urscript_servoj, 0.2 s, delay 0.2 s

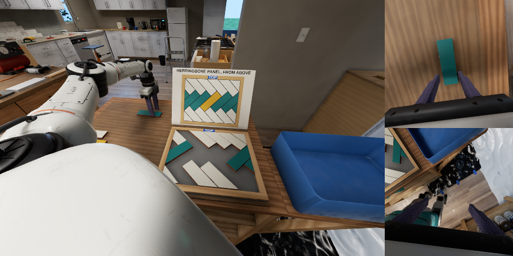R joints -7 138 40 121 -36 85 -131, 300 -223 308, 0 0 -100, 0 -100 0, 128. L joints 95 70 -111 42 103 -81 96, 421 688 42, 0 0 -100, 81 58 0, 59. Torso joints 398. Base. Head 46 42. Camera 129 60 493, 52 53 -67, 72 -70 0
servoj([-0.1152, 2.4020, 0.6904, 2.1068, -0.6330, 1.4853, -2.2909]) # right
rq_move(0) # right
servoj([1.6614, 1.2259, -1.9393, 0.7389, 1.8039, -1.4089, 1.6818]) # left
rq_move(138) # left
set_torso([0.398])
set_base([0.000, 0.000, 0.0000])
set_head([0.7996, 0.7327])

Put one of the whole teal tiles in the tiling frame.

servoj([1.6548, 1.2127, -1.9365, 0.7188, 1.8085, -1.4087, 1.6749]) # left
set_base([0.000, 0.000, 0.0002])
